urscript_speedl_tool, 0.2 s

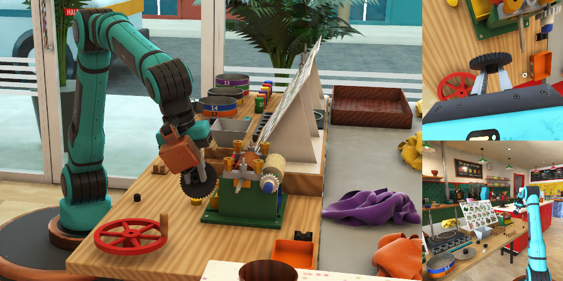R -32 490 1308, 25 97 5, 95 -23 -22, 24. Base. Camera 1414, 0 30 96, 100 -1 0

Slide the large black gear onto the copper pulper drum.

speedl(in_tool([-0.081, 0.147, 0.054, -0.07, 0.91, -0.07]), a=5)
rq_move(254)
set_base([0.000, 0.000, 0.00])
